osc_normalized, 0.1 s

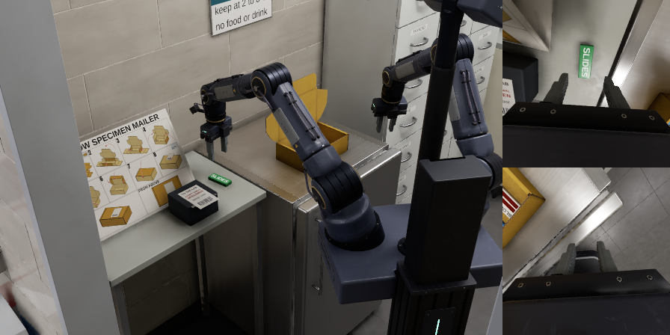R 545 -105 143, 20 -1 -98, -1 -100 0, 34. L 521 490 117, 0 0 -100, 70 -71 0, 57. Base. Camera -1181 581 1122, 84 -10 -53, -13 -99 -2

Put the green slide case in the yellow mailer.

[0.000, 0.000, 0.000, 0.000, 0.000, 0.000, 0.39, -0.005, 0.002, -0.135, 0.000, 0.000, 0.000, -0.04, 0.000, 0.000, 0.000]
